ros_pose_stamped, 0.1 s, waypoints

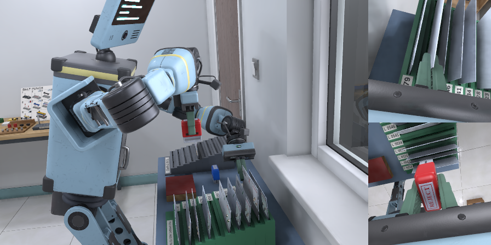R 321 -270 370, 1 1 -100, -1 -100 -1, 26. L 492 -179 150, 0 -74 -67, -100 0 0, 0. Base. Camera 260 -1280 681, 4 96 -27, 99 -6 -8
right_pose: {position: {x: 0.3206, y: -0.2698, z: 0.3700}, orientation: {x: -1.000, y: 0.004, z: -0.005, w: 0.007}}
right_gripper: {position: 0.0262}
left_pose: {position: {x: 0.4925, y: -0.1793, z: 0.1504}, orientation: {x: 0.646, y: -0.647, z: 0.285, w: 0.288}}
left_gripper: {position: 0.0003}
base: {forward: 0.0000, left: 0.0000, turn_left: 0.000}

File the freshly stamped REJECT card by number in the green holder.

right_pose: {position: {x: 0.3206, y: -0.2707, z: 0.3712}, orientation: {x: -1.000, y: 0.004, z: -0.005, w: 0.007}}
right_gripper: {position: 0.0000}
left_pose: {position: {x: 0.4931, y: -0.1759, z: 0.1425}, orientation: {x: 0.647, y: -0.644, z: 0.286, w: 0.290}}
base: {forward: 0.0003, left: -0.0004, turn_left: 0.000}
